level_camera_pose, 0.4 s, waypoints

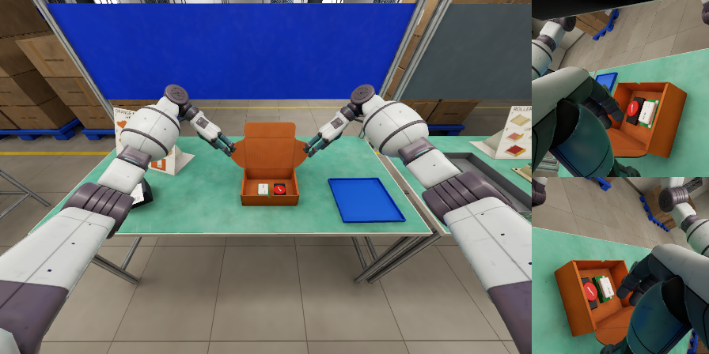R 226 470 644, -29 93 24, -78 -9 -61, 71, tips 22 12 153, 30 103 154, 5 103 154. L -194 468 645, 30 92 25, -79 9 61, 70, tips 21 -13 153, 30 -104 155, 5 -103 154. Base. Head 0 45. Camera 690, 0 71 71, 100 0 0
R556618411471593524422491439071t500500500i500500500m500500500 L451617411530592525421509561070t500500500i500500500m500500500 B500500500 E500500

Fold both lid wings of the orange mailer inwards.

R549619415468593520431491428070t500501500 L459618412534592520431509571071m501500501
